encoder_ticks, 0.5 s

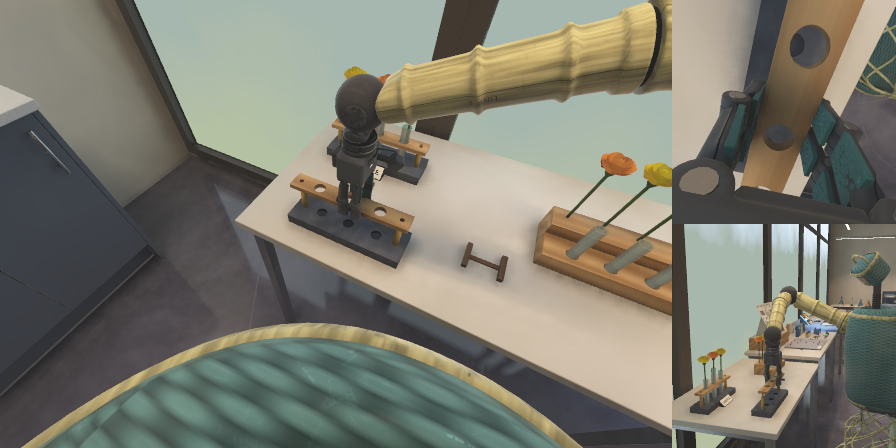R joints 115 10 71 113 109 69 9, 539 171 119, -1 0 -100, -100 8 0, 43. Torso joints 519. Camera 119 30 600, 57 25 -79, 41 -91 0
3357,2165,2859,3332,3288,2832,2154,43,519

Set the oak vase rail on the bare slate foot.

3344,2160,2843,3330,3265,2815,2158,33,519
